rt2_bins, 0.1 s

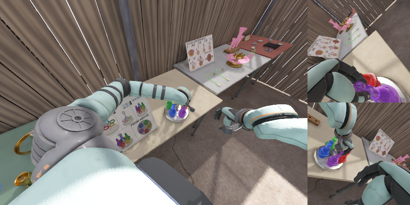R 412 -39 283, 0 0 -100, 86 51 0, 38, tips 12 14 105, 20 65 106, 6 64 105. L 535 147 143, 5 5 -100, -100 4 -4, 12, tips 12 -26 104, 20 -49 105, 6 -52 105. Base. Head 37 47. Camera 81 47 676, 51 40 -76, 59 -80 -3

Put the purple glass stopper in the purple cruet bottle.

0 128 128 128 128 128 128 134 128 128 128 128 128 128 128 128 128 127 128 124 128 128 128 255 128 128 128 128 128 128 128 128 128 128 128 128 128 128
